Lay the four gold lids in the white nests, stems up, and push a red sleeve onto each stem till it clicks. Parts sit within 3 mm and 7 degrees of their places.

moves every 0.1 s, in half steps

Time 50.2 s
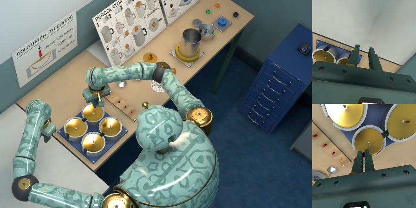C557 R488917511501600501413501450006e556874534 L436906460499600498413500549024e437857390

R480498469e474498486 L466484468
R492500488e491500494 L486492487
hold
hold
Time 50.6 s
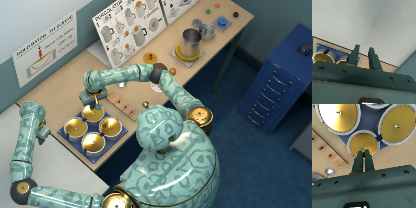C557 R486917509500600500413500450006e553874532 L433905457499600498413500549024e437856386

hold
R502514502
R501526504
R502526502
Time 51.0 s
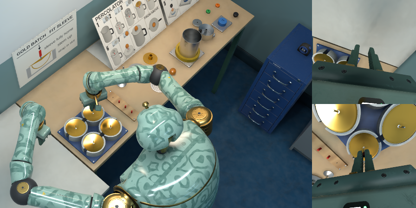C557 R486921509500600500413500450006e553876532 L433905457499600497413500549024e437856386

R502516500
R502512498
R500510498
R500506500
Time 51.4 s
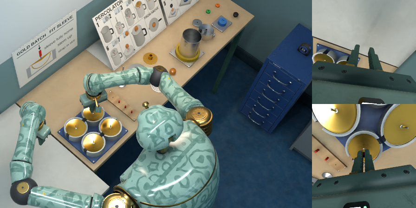C557 R486924509500600500413500450006e554878532 L433905457499600498413500549024e437856386

hold
hold
hold
R502506498
R500514500
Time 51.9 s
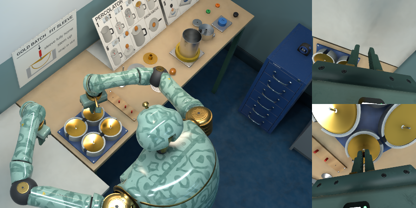C557 R486925509500600500413500450006e554879532 L433905457499600498413500549024e437856386

R500516500
R500514500
R502512498
R502516498
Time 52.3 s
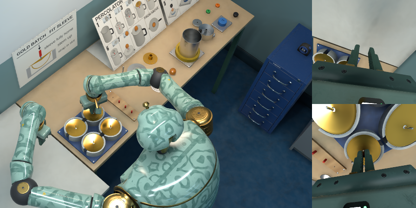C557 R486927509499600501413500450006e554881531 L434905457499600498413500549024e437856386

hold
R502512500
R502504498
R502496498
R500494498
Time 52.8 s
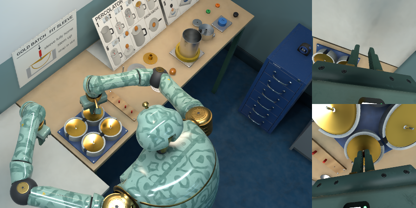C557 R486927509500600500413500450006e554880531 L433905457499600497413500549024e437856386

hold
hold
hold
R500500500
R500502500
